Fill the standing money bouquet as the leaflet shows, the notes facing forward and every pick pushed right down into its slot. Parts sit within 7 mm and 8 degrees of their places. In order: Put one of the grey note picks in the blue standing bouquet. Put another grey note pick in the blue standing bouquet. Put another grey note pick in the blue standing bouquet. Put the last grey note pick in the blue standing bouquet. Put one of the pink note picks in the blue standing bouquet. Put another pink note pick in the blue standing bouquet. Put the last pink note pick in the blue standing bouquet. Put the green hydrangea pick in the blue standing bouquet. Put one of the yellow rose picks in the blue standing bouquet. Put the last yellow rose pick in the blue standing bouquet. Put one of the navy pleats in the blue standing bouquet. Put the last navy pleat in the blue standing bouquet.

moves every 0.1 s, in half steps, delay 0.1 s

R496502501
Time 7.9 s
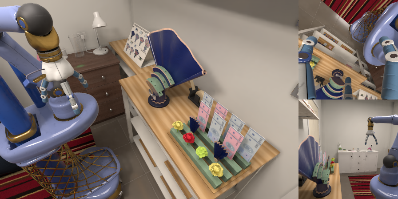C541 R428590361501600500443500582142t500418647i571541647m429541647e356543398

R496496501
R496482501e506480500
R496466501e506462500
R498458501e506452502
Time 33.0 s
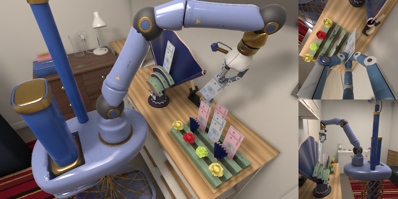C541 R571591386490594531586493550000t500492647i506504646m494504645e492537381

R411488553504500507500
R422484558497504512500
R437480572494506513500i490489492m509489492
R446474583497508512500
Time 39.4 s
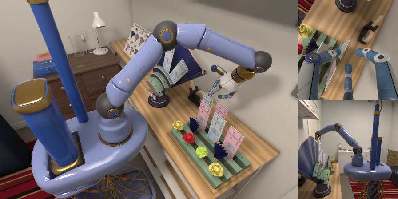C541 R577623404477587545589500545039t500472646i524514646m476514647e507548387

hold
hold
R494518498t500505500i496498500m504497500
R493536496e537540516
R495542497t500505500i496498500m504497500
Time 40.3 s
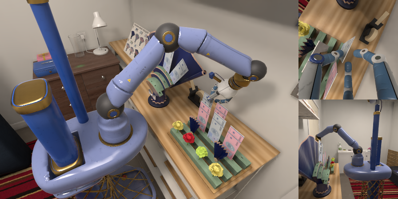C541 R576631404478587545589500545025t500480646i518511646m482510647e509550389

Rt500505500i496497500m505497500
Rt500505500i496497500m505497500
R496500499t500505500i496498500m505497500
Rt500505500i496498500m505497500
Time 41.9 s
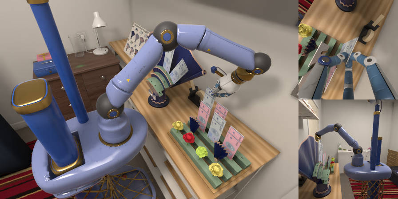C541 R577623404478587544589500545000t500492646i506504646m495504646e507548388

hold
hold
hold
R485486494503498497500
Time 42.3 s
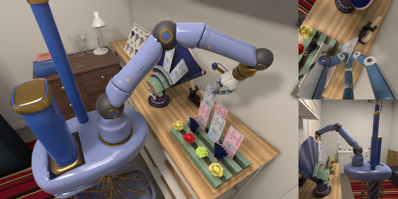C541 R577620405477587545589500545000t500492646i506504646m495504646e507548387

R474472489506496491500
R458468480510492484500
R445472475514488479500
R442464470511486474500
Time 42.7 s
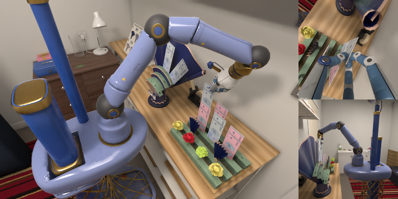C541 R572616403481586548588493548000t500492646i506504646m495504646e500542385

R444446470508486471500
R445424481501488473500
R443410495494492476500
R437408510486496482500
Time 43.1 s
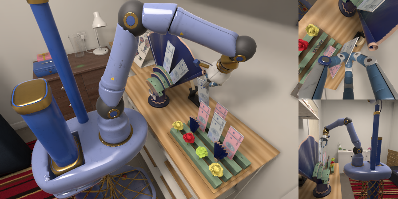C541 R560602398495586551578471555000t500492646i506504646m495504646e482532378

R432412523483500487500
R424430537479504494500
R415450547478508498500
R411470561479510502500
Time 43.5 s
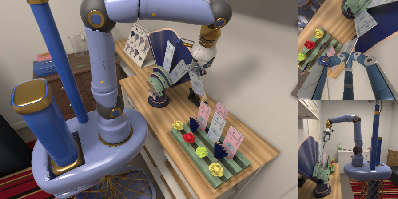C541 R546586404503592540576472558000t500492646i506504646m495504646e459527369

R416484575480510505500
R425492587482510505500
R429494593482510505500
R433496594484510506500
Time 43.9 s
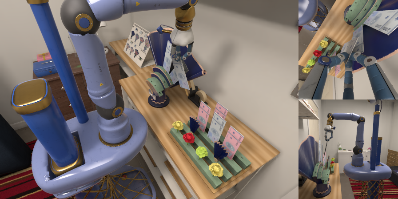C541 R530582420504596526581482556000t500492646i506504646m495504646e449527363

R437498597486512507500
R437498597486512505500
R435496594486510505500
R436496592486510505500
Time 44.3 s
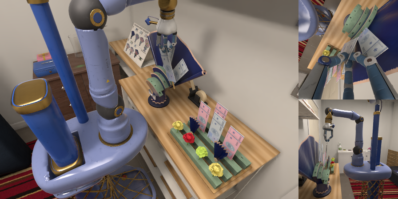C541 R516581440502599514586491550000t500492646i506504646m495504646e452527368

R439496589486510505500
R445496574491508504500
R454494556495506503500
R471496530498504501500
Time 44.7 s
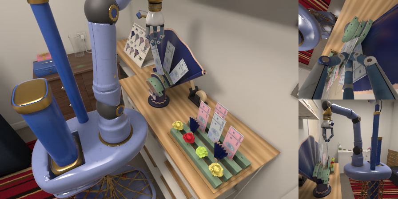C541 R505580457500600504589498545000t500492646i506504646m495504646e458527380

hold
hold
R497500497
hold
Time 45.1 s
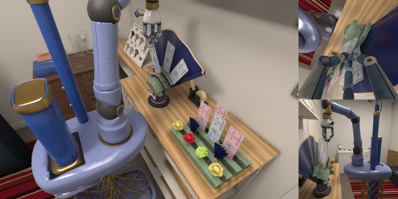C541 R503580460500600504590499544000t500492646i506504646m495504646e460528383

B500506500
B501516500
B502526500
B502535500
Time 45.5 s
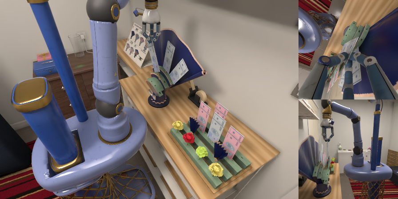C541 R501579462499600504590499544000t500492646i506504646m495504646e458528385

B502541499
B502544499
B502543500
B502540500
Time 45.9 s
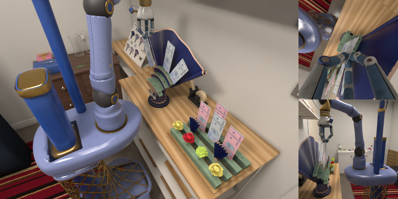C541 R495580477499600504590499544000t500492646i506504646m495504646e452528400

B502533499
B501523499
B500512500
hold
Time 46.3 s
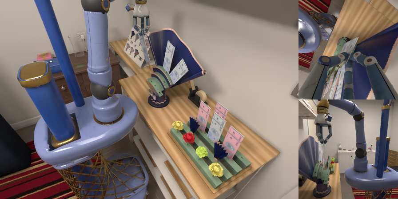C541 R489580491500600503590499544000t500492646i506504646m495504646e446528413

hold
hold
hold
hold
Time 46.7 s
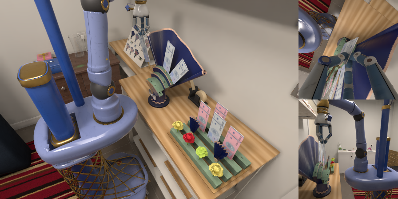C541 R489580491499600504590499544000t500492646i506504646m495504646e445528414

hold
R505500526498500499500
R512496557497500497500
R518498579493500496500
R517500583491500495500
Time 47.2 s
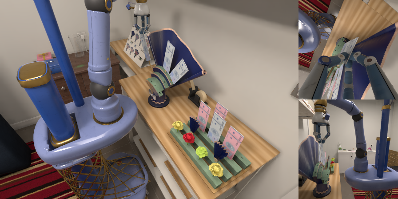C541 R490579496500600502590499544000t500492646i506504646m495504646e449529420

R515504575493500496500
R513510558495500497500
R513518530497500495500
R509524511
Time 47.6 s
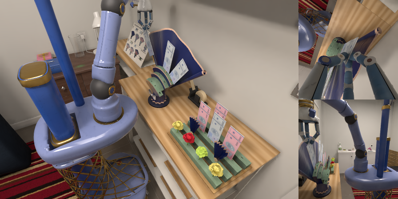C541 R495579512502600496590500544000t500492646i506504646m495504646e457537439

R504518499
hold
hold
hold
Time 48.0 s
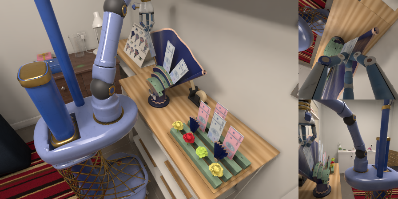C541 R496582514504600496590499544000t500492646i506504646m495504646e458538440

R486504496498500499500
R480506497498500501500
R485508496
R496512493
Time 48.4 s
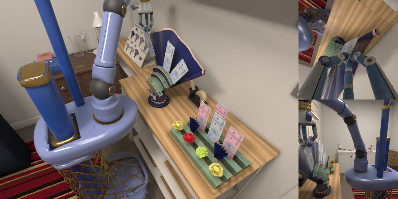C541 R495582514504600495590499544000t500492646i506504646m495504646e457538440

R501514490
R501518488
R502522486
R505526483
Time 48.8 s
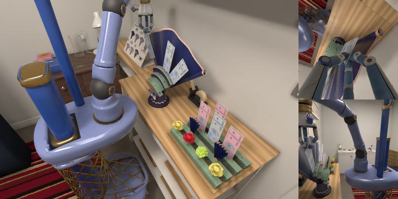C541 R495585513503600495590500544000t500492646i506504646m495504646e457537439

R505528483501502496500
R505528483503502495500
R503528482504500493500
R503526482504498493500
